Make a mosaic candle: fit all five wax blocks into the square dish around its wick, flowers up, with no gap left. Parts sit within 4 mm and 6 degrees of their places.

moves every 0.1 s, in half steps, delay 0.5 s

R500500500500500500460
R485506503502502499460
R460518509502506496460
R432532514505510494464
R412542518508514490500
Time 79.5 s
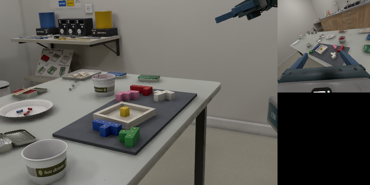C517 R576512513408530473481528594110e627439460

R403546519511518488500
R401550518511522485500
R402552520510524483500
R403554522512524482500
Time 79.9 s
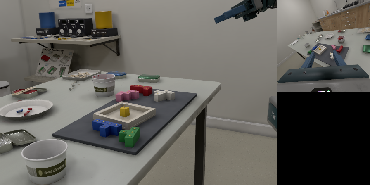C517 R569515514408532477485526595035e626439461

R403554522511526480500
R405556521511526480500
R406558519509526481500
R409560520509526481500
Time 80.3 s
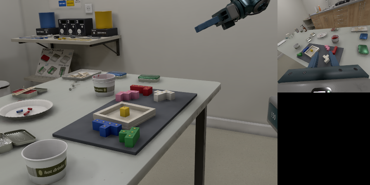C517 R549525518409542492500520598035e621440462

R411564519508524480500
R415568518507524478500
R419574517505522482500
R425578516505522482500
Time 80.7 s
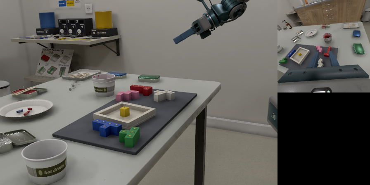C517 R529536522415552509519513597035e613442467

R440580513504518485500
R455576509504514488500
R476566507501510492500
R489554505502506496500
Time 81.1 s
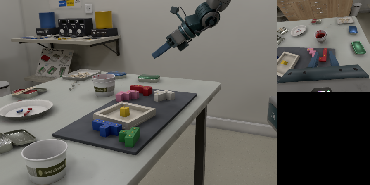C517 R512549526426562524535505594035e600447473

R498534501
hold
hold
hold
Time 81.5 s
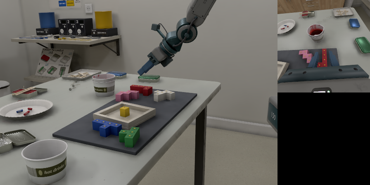C517 R502565527434568532544501590035e582455474

hold
hold
hold
R502508499500502500500
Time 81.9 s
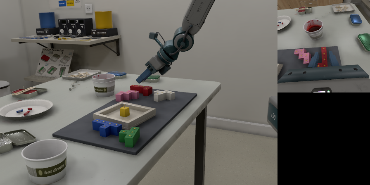C517 R502569528435568533545500589035e578458474

R503516500
R502524499498502501500
R500526500e476516497
R500524500e475516496
R499518498e482512498
R501510502e492506503
Re497502502
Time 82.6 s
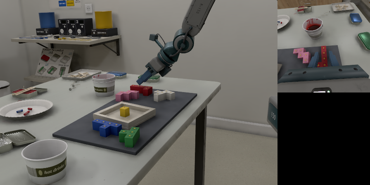C517 R502572528435568534546500589035e576459474

hold
R500498500500500500480
hold
hold
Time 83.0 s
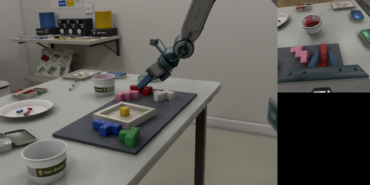C517 R502576528435568534547501589035e573461474

hold
hold
R500500500500500500493
R500500500500500500504
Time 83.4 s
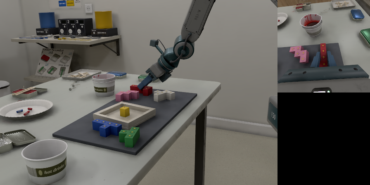C517 R502576528435568534547501589020e573461474

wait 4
R499470498
R497442492500496500500
R487426468500476500500
R477432440500454500500
R470448423500440500500e583484552
R467466415500436500500e561500552
R465484415500434503500e525512539
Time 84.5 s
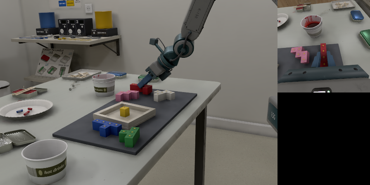C517 R502570527434568533546501589020e576458472

R463494409498430501500
R467500404498428501500
R467502404499426498500
R467502401500428500500
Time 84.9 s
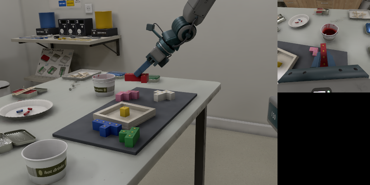C517 R497560513427568509512499599020e590454479

R465502398500428500500
R467506401500436500500
R470516411500446500500
R478526434500462500500
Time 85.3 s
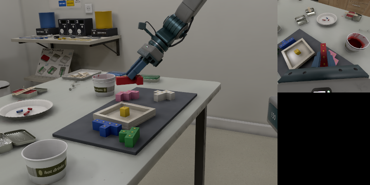C517 R490559495431567474464499593020e586458482

R488534462498478501500
R497528485
hold
hold
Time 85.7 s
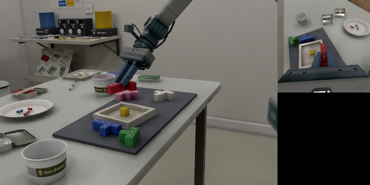C517 R483560475449568447427499568020e576464481

hold
hold
hold
hold
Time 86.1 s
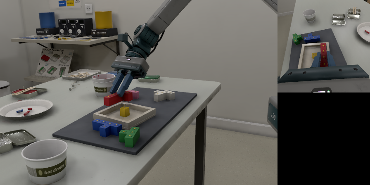C517 R482566470455568442421499561020e571468483

R500500500
R500504503502500499500
R498508504
R498510504
R500512503
R500512500
R502510499
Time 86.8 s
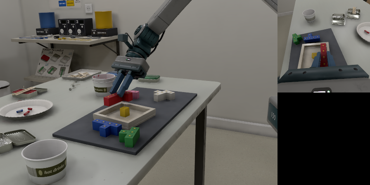C517 R482566471455568442421499561020e571468483

R502510499
R500510500
R500510500
R500510500
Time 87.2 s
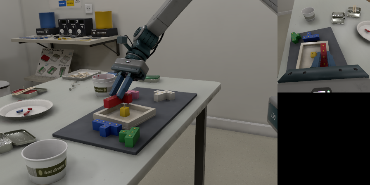C517 R481568471455568443421499561020e570470483

R500510500
R500510500
R500510500
R500510500
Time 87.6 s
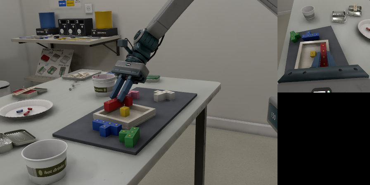C517 R481570471455568442421499561020e570471484

R500510500
R500508500
hold
R500502500
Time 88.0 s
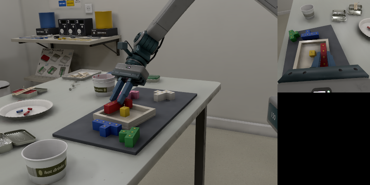C517 R481572471455568443421499561020e569472485

hold
hold
R500502500500500500515
R500502500500500500507
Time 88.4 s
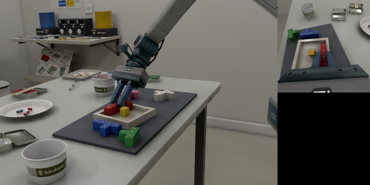C517 R481574471455568442421499561020e568473485

hold
hold
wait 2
R500474500
R503448505500504500500
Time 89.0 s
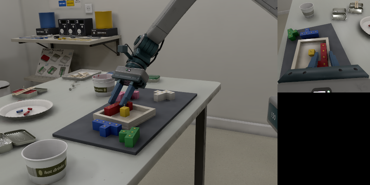C517 R481574471455568442421499561027e568473485

R510434525500526500500
R517444549500548500500
R523460564500562500500
R523474567500564500507
R522488566500566500500
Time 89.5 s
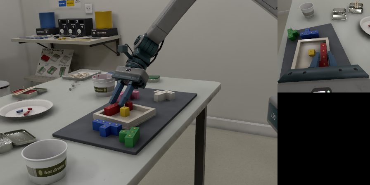C517 R481571471455568442421499561027e570470484

R522494563500566500500
R523500560500562500500
R522502556500556500500e515482482
R521504558499558498500e483478444
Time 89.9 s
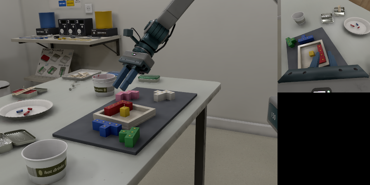C517 R485561481438568460445499584027e582459481

R522504563500562500500e463478416
R523508567502562499500e451488417
R524522569502560499500
R516530555501544502500
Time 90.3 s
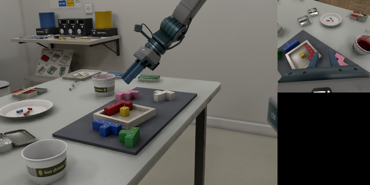C517 R489560493427568490486500599034e588455479

R508534529501524502500e446522462
R504526512e461518476
R498512501e480510485
Re494504495
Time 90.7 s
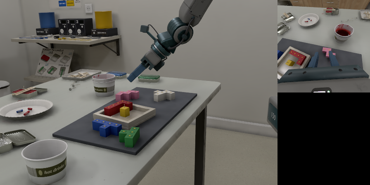C517 R494562506430569519527500596034e580452465

hold
hold
hold
hold
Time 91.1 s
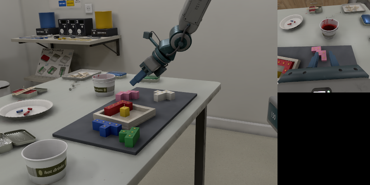C517 R496568511433568530541500591034e572456460

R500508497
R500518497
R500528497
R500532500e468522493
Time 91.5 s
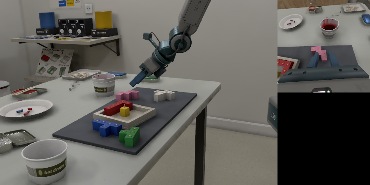C517 R496568511433568530541500591034e572456459

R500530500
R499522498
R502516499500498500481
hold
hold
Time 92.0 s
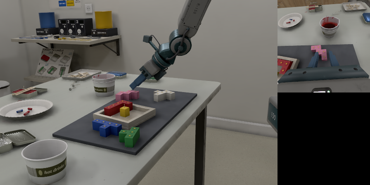C517 R496572511433568530541500591034e568459459

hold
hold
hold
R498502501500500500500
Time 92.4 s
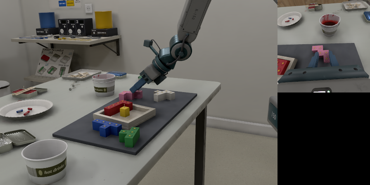C517 R495574511432567530540500592015e566460458

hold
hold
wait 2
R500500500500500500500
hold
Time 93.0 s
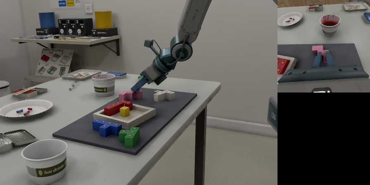C517 R495574511431566531540499592015e566460458

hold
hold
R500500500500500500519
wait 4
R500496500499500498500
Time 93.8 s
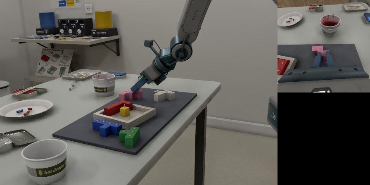C517 R495574511431566531540499592015e566460458

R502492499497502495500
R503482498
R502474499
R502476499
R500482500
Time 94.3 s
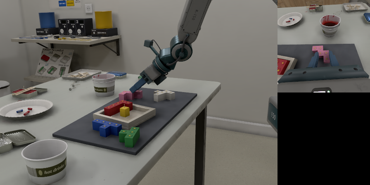C517 R495574511432566530540499592034e566460458

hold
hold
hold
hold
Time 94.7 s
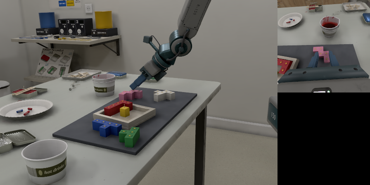C517 R496569511433568530541500591034e570457457

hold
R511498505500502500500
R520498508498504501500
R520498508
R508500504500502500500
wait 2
